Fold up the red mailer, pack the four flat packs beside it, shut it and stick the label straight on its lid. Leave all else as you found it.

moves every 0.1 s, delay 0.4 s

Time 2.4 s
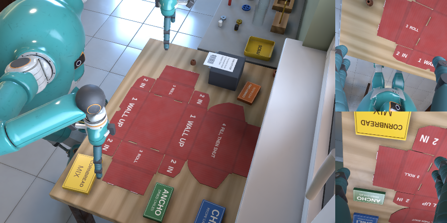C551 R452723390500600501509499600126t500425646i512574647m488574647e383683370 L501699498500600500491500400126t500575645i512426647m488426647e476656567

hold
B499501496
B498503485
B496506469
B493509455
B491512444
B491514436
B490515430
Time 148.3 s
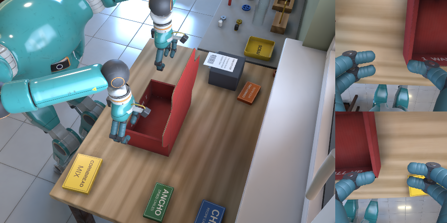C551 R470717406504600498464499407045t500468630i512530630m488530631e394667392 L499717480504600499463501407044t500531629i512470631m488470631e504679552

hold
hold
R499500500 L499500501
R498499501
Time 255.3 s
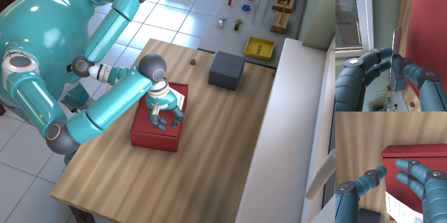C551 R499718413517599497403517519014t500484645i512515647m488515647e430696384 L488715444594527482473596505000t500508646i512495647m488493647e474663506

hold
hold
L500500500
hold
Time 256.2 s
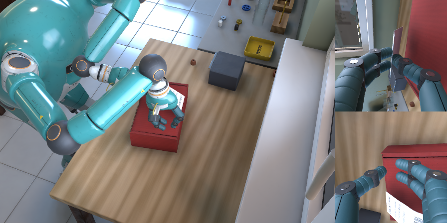C551 R500718414517599497403517519014t500484645i512515647m488515647e431696384 L489715444594527482473596505000t500508646i512495647m488493647e474663506

R512499538e515482515 L495510501501500508500
R512501538e515483517 L495509501501500508500e503502502
R511506536e516491517 L496508501501500507500e505504503
R510511534500500499500e517500517 L497505500
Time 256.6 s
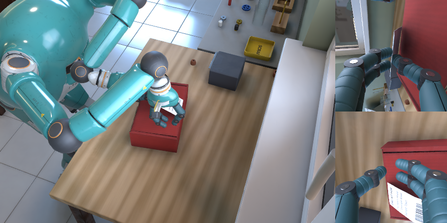C551 R501718418517599497403517519014t500484645i512515647m488515647e432695385 L487719442594531486469595505000t500508646i512494647m488493647e473666503

R508518526 L499503500500500502500
R505522516
R502517507500500500500
R501509502
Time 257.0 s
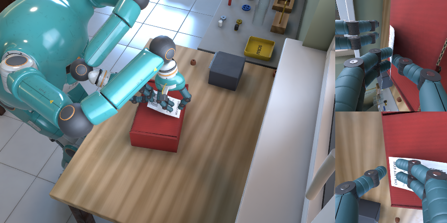C551 R506720434517599497403517519014t500484645i512515647m488515647e439688392 L485723443590541486459591506000t500508646i512494647m488493647e474668504

R500504500
hold
R500500500
hold
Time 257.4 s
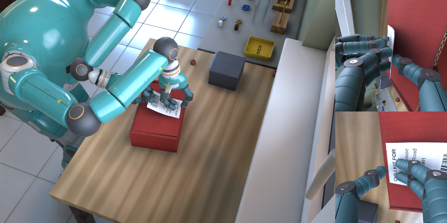C551 R508727440517598496403517519014t500484645i512515647m488515647e443692395 L485724442590542486458591506000t500508646i512494647m488493647e475668504

R500500500
R500503500
R500506500
R500507499
R500508499 L500500500
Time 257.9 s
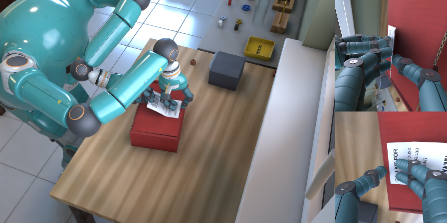C551 R508728441517598497403517519014t500484645i512515647m488515647e443692395 L485724443590542486458591506000t500508646i512494647m488493647e475668504

hold
hold
R501508499i500504502m500504502
Ri500505502m500505502
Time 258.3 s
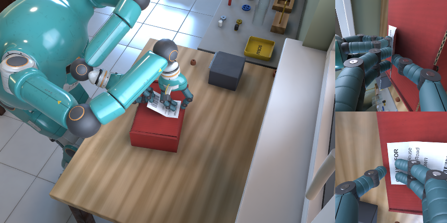C551 R508729441517598497403518519012t500484645i512513646m488513646e443693395 L485724443590542486458591506000t500508646i512494647m488493647e475668504

hold
Ri500506503m500506503
Ri500507503
Rm500507503
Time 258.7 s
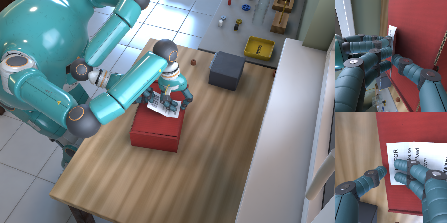C551 R507729441517598497404518519011t500484645i512512645m488512645e443693395 L485724443590542486458591506000t500508646i512494647m488493647e475668504

Ri500507503m500507503 Li500502500m500501500
R501509499i500508504m500508504 L500500500501500502500t500499500i500501500m500501500
L499500500501500504500t500501500i500499500m500499500
Ri500509504m500509504 L499500500501500505500t500502500i500498500m500498500
L499500500501500506500t500503500i500496500m500496500
R500509499i500509504 L499500500501500511500t500504499i500495500m500495500
Ri500510504m500509504 L500500500502500516500t500505499i500493500m500494500
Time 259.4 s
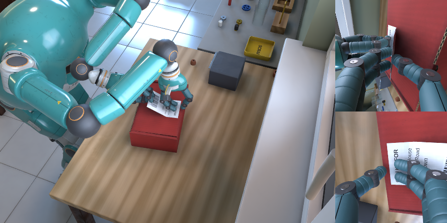C551 R508729441518598497404518519012t500484645i512513646m488513646e443693395 L485724443589544487457590507000t500509646i512494648m488493647e475668504

Rm500510504 L500500500503500519500t500504498i500494499
Rm500510503 L499500500503500520500
Ri500510503m500510503 L499500500503501520500
R500509500 L498501500503501519500t500500498
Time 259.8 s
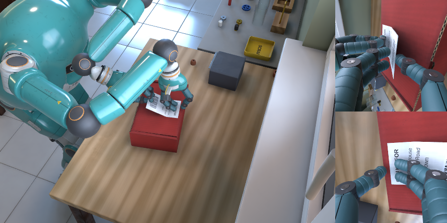C551 R508729441518598497404518519012t500484645i512513646m488513646e443693395 L485724443582556488445583508008t500515647i512490647m488489647e478668507

Ri500510503 L498501500503500519500
Rm500509503 L498501499503500519500t500500499
R500509499 L496500500502500514500i500501500
L494500500501501507500
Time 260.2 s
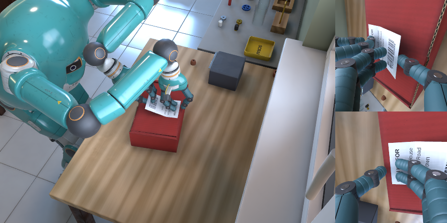C551 R508729441518598497404518519013t500484645i512515647m488515647e443693395 L485725443563577491424564511015t500517645i512485647m488486647e483670512

L497501501500500503500t500499501
L498501500
Ri500508503m500508503 L499501500500500501500
hold
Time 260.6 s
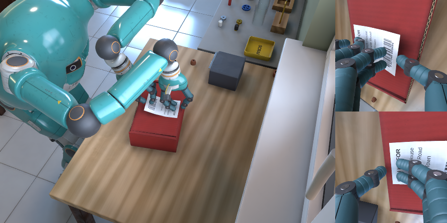C551 R508729441518598497404518519014t500484645i512516647m488516647e443693395 L483726443544590494411544513014t500517644i512485647m488486647e487673515

hold
hold
hold
Rm500507502 L502501499
L503501499
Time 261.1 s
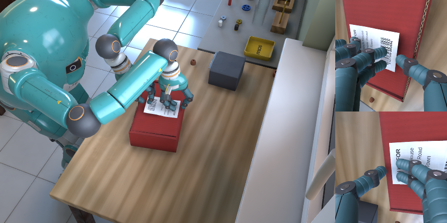C551 R508729441518598497404518519014t500484645i512516647m488516647e443693395 L482726443542591493410542513013t500516645i512486647m488486647e487673516

hold
Ri500507503
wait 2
L484494514
L470488530
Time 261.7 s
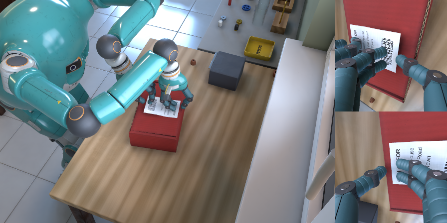C551 R508729441518598497404518519014t500484645i512515647m488516647e443693395 L482726443542591493410542513013t500516645i512486647m488486647e487673516

L476485542
L488484549e510484534
Rm500506503 L497485553e507476543
L500486552e505477546
L500488543e504486539
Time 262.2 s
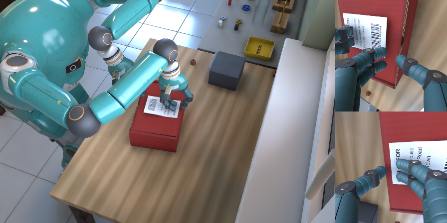C551 R508729441518598497404518519014t500484645i512515647m488515647e443693395 L474722452542590493411543514013t500516645i512486647m488486647e488671519

L501491532
L501495517
L501499505
hold
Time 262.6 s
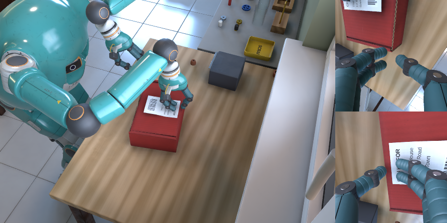C551 R508729441518598497404518519014t500484645i512515647m488515647e443693395 L473716474542590492411543513013t500516645i512486647m488486647e492662536

Rm500506502
R499508500
R496506500
R490504501 L501500500
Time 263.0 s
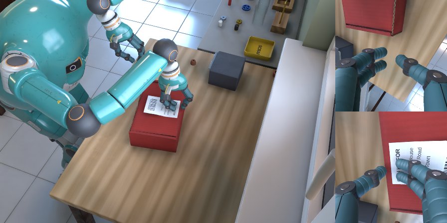C551 R508729441518598497404518519014t500484645i512515647m488515647e443693395 L473714480542591493410542514013t500516645i512486647m488486647e493661544

R482504503m500507502
R477504505
R475504505i500508502
R474505505
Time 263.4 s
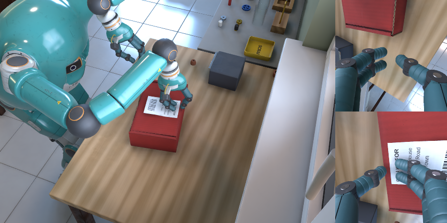C551 R507729441517598497404518519013t500484645i512514647m488515647e442693395 L473714480542591493410542513013t500516645i512486647m488486647e493661544

R474505505
R475504504m500505501
R479504498
R485504492m500504501
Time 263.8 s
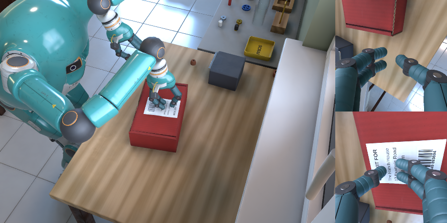C551 R497729443518598496404518519015t500484645i512515647m488516647e439693391 L473714480542591493410542513013t500516645i512486647m488486647e493661544

R497504489i500506501m500503501
R510504489m500502501
R520504490i500504501m500501501
R524504492i500501501m500499500
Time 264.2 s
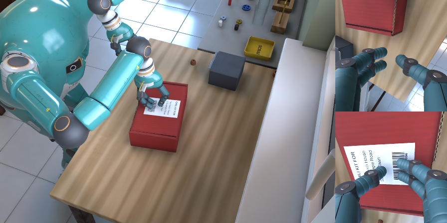C551 R488729443518598497404518519016t500484645i512516647m488518647e435694387 L473714480542591493410542513013t500516645i512486647m488486647e493661544

R526504493i500499501m500498500
R526504494i500497500m500497499
R526504494i500497500
R526504494i500496500m500498499
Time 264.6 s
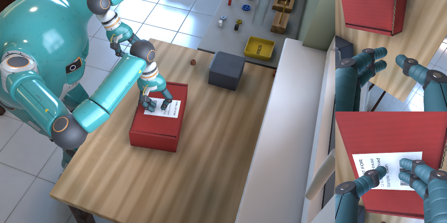C551 R492729439517599497403517519019t500484645i512521648m488519648e434694387 L473714480542591493410542513013t500516645i512486647m488486647e493661544

R524504497i500497500
R521504503i500497500m500499500
R515504512i500497500m500499500
R508504520m500499500
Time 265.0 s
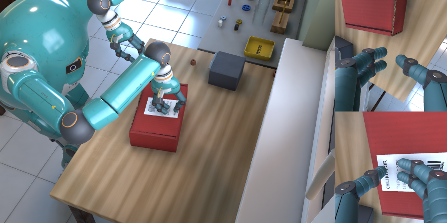C551 R503729437516599497403517520016t500484646i512518647m488517647e439694391 L473714480542591493410542513013t500516645i512486647m488486647e493661544

R499504520i500500501
R490504516
R482503511i500503502
R477503507i500505502m500504502
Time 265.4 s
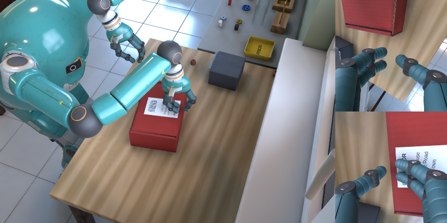C551 R510729440517599497403517519013t500484646i512513646m488514646e444694396 L473714480542591493410542514013t500516645i512486647m488486647e493661544

R475504505i500506502
R474504505i500507502m500505502
R474504505i500508502
R475504505i500509502m500506502
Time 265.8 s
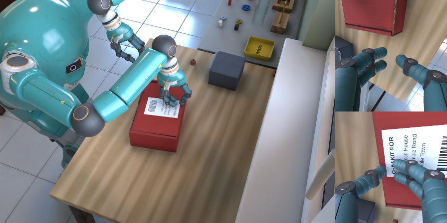C551 R505729446518598496404518519010t500484646i512511646m488512646e445695397 L473714480542591493410542513013t500516645i512486647m488486647e493661544

R476504505i500509503m500507503
R479504504
R487504502i500508503m500507503
Ri500508503m500507502
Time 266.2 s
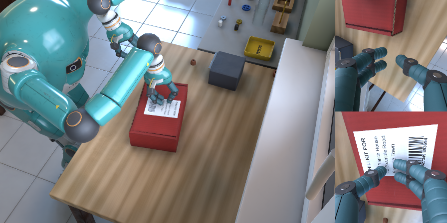C551 R495730448518598496404518519011t500484646i512512646m488512646e441695393 L473714480542591493410542513013t500516645i512486647m488486647e493661544

Ri500509503m500508502
hold
R500497499500500500500m500508502
R497482496e494479497
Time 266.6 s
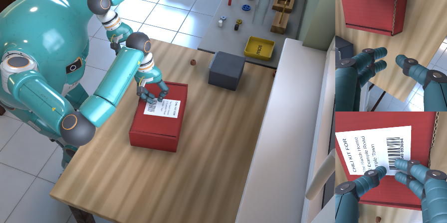C551 R488730449518598496404518519012t500484645i512513646m488513646e439696391 L473714480542591493410542513013t500516645i512486647m488486647e493661544

R493467491i500505501m500502500e485461494
R486464481i500496499m500496499e477466488
R481470471i500494498m500495499e468473482
R479478464m500496499e464483479
R477483461i500497499e461491478
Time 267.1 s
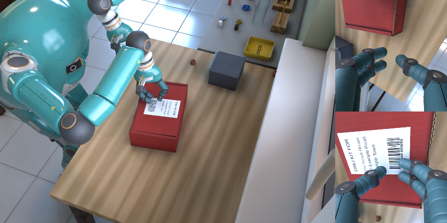C551 R488727448517598496404518519019t500484646i512521649m488520648e438692390 L473714480542591493410542513013t500516645i512486647m488486647e493661544

R475488460e462498480
R475488460e460498482
R476488461e461498485
R478489464e464497489
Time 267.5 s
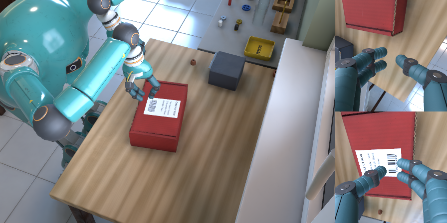C551 R480713437518598496404518520015t500484646i512517647m488516647e424680383 L473714480542591493410542513013t500516645i512486647m488486647e493660544

R483492472
R489495481
R495497490
hold
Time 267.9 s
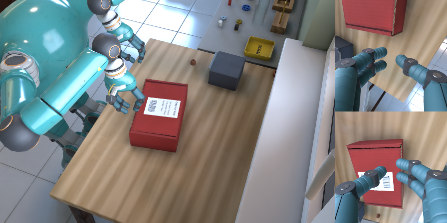C551 R469708420518598497404518520014t500484646i512516647m488516647e407679375 L473714480542591493410542514013t500516645i512486647m488486647e493661544

hold
hold
R498498499t500491500i500508500m500508500 L498498502t500509500i500491500m500491500
R495495496t500484500i500515500m500515500 L497495505t500516500i500484500m500484500
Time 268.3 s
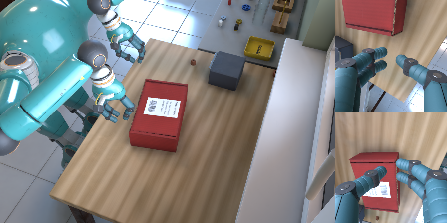C551 R464705411517598497404518520014t500484646i512516647m488516647e397678373 L473714480542591493410542513013t500516645i512486647m488486647e493660544

R494494495 L497494507
R494494496 L496494507
R494495495 L496494507t500503500i500496500
R494495495 L497494507
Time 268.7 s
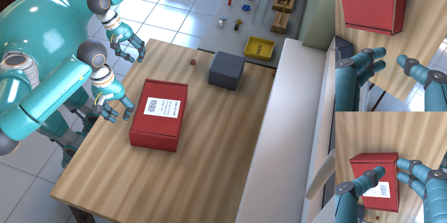C551 R464705410517598497404518520023t500479646i512519647m488519647e397678373 L472713481542591493410542514021t500520645i512482647m488482647e493660544

R495495495 L497495506
R495494495 L497495506
R494494495 L497495506
R494495496 L497495506
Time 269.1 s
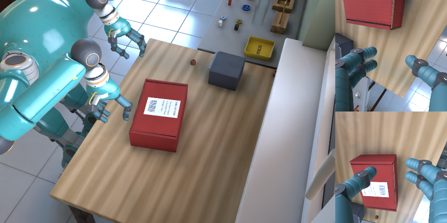C551 R461702408517598497404518520045t500468646i512530647m488530647e395678372 L471711484542591493410542514044t500531645i512470647m488470647e492659547

R497497498 L498497504
L499499501
hold
R500500500 L500500500
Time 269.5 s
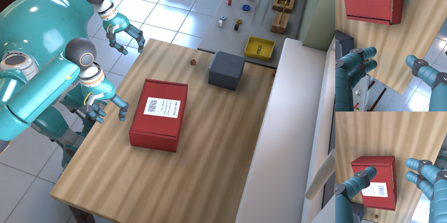C551 R458700406517598497404518520045t500468646i512530647m488530647e392677372 L470708487542591493410542513044t500531645i512470647m488470647e492657549

hold
hold
hold
L499499500
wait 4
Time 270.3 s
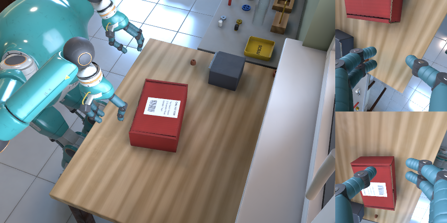C551 R458699406517598497404518520045t500468646i512530647m488530647e391677372 L469708487542591493410542514044t500531645i512470647m488470647e491657550

hold
hold
hold
hold
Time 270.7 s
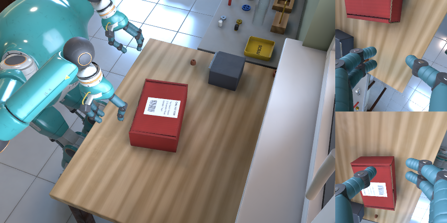C551 R458699406517598497404518520045t500468646i512530647m488530647e391677372 L469707487542591493410542513044t500531645i512470647m488470647e491657549

hold
hold
hold
hold
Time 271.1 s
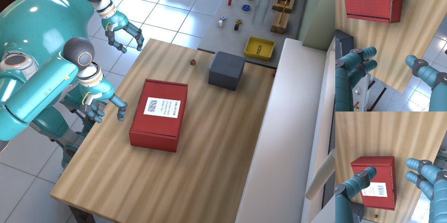C551 R458699406517598497404518520045t500468646i512530647m488530647e391677372 L469707487542591493410542513044t500531645i512470647m488470647e491657549

done
